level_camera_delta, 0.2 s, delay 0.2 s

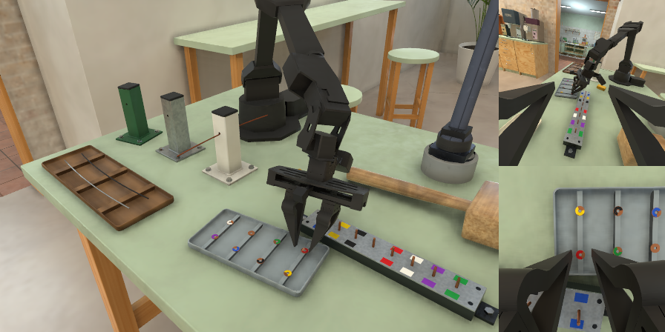R 68 394 442, -19 94 -28, -86 -2 52, 24. L 314 215 295, -82 7 56, 55 -10 83, 66. Camera 419, -2 50 87, 100 5 0

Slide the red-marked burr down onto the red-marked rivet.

R501503497499500500500
